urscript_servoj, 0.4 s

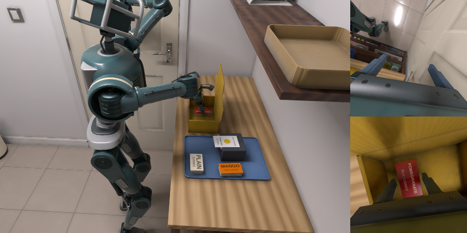R joints 89 -17 -115 65 -101 67 -84, 477 142 906, 33 -4 -94, -13 -99 -1, 68. L joints 128 24 66 106 56 87 44, 58 589 1190, 0 0 -100, 0 100 0, 110. Torso joints 454. Base. Camera 204 -982 1750, 8 78 -62, 100 -9 2
servoj([1.5523, -0.2991, -2.0123, 1.1342, -1.7667, 1.1755, -1.4665]) # right
rq_move(97) # right
servoj([2.2268, 0.4150, 1.1476, 1.8560, 0.9702, 1.5106, 0.7594]) # left
rq_move(0) # left
set_torso([0.454])
set_base([0.000, 0.000, 0.0000])

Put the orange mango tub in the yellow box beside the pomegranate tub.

servoj([1.7073, -0.1553, -1.9271, 1.3430, -1.7057, 1.2518, -1.4605]) # right
servoj([2.2264, 0.4135, 1.1471, 1.8570, 0.9699, 1.5109, 0.7594]) # left
set_base([0.000, 0.000, -0.0002])
